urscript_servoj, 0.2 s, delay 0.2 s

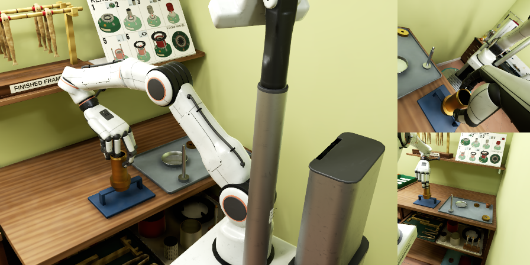R joints -2 40 68 -59 140 117, 592 -23 174, -1 1 -100, -98 -18 1, 57, tips 22 27 177, 34 106 178, 9 106 178, -14 57 94, -30 56 84. Torso joints 471. Base. Camera -371 759 923, 54 -69 -47, -78 -62 2
servoj([-0.0270, 0.7026, 1.1865, -1.0246, 2.4393, 2.0434])
rq_move(148)
set_thumb([0.022, 0.027, 0.177])
set_index([0.034, 0.106, 0.178])
set_middle([0.009, 0.106, 0.178])
set_ring([-0.014, 0.057, 0.094])
set_little([-0.030, 0.056, 0.084])
set_torso([0.471])
set_base([0.000, 0.000, 0.0000])

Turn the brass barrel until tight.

servoj([-0.1640, 0.5393, 1.4524, -1.1156, 2.0452, 1.7890])
set_ring([-0.014, 0.057, 0.093])
set_little([-0.030, 0.055, 0.085])
set_base([0.000, 0.000, 0.0002])
